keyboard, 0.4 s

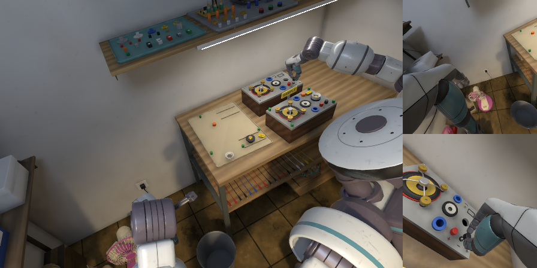R 439 787 1218, 18 98 9, -44 0 90, 4, tips 22 40 153, 24 74 155, 9 55 78. L -232 651 308, 0 100 0, 69 0 -72, 119, tips 21 14 152, 30 -130 154, 6 -130 154. Base. Camera 944, -11 69 72, 99 16 0

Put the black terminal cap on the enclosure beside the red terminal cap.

R> f5 x4 thumb 1 2 0 index 0 -2 -1
